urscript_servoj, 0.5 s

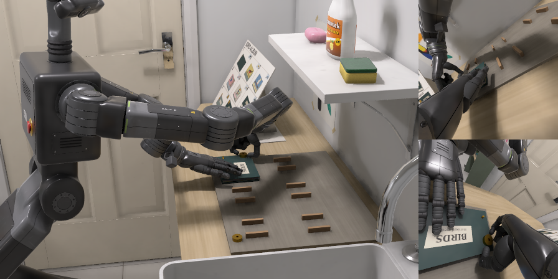R joints 84 20 -80 52 114 -89 -96, 545 -97 803, 0 1 -100, -59 80 1, 18, tips 17 24 106, 17 70 107, 7 43 74, -10 40 66, -21 39 59. L joints 65 -7 -94 100 9 -97 89, 384 -178 769, 22 -5 -98, -95 20 -22, 30, tips 56 -104 74, 26 -144 97, 4 -153 102, -18 -145 97, -40 -123 85. Torso joints 215. Base. Camera -217 -1505 1560, 38 83 -40, 90 -43 -3
servoj([1.4601, 0.3452, -1.4041, 0.9110, 1.9967, -1.5616, -1.6796]) # right
rq_move(208) # right
set_thumb([0.017, 0.024, 0.106]) # right
set_index([0.017, 0.070, 0.107]) # right
set_middle([0.007, 0.043, 0.074]) # right
set_ring([-0.010, 0.040, 0.066]) # right
set_little([-0.021, 0.039, 0.059]) # right
servoj([1.1327, -0.1302, -1.6478, 1.7425, 0.1532, -1.6988, 1.5595]) # left
rq_move(177) # left
set_thumb([0.056, -0.104, 0.074]) # left
set_index([0.026, -0.144, 0.097]) # left
set_middle([0.004, -0.153, 0.102]) # left
set_ring([-0.018, -0.145, 0.097]) # left
set_little([-0.040, -0.123, 0.085]) # left
set_torso([0.215])
set_base([0.000, 0.000, 0.0000])

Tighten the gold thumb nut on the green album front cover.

servoj([1.4993, 0.2364, -1.4641, 0.7443, 2.0053, -1.7134, -1.9279]) # right
set_middle([0.007, 0.044, 0.074]) # right
set_little([-0.021, 0.039, 0.060]) # right
servoj([1.1236, -0.1258, -1.6255, 1.7226, 0.2124, -1.6806, 1.5360]) # left
rq_move(216) # left
set_thumb([0.056, -0.103, 0.074]) # left
set_middle([0.005, -0.129, 0.122]) # left
set_little([-0.040, -0.122, 0.086]) # left
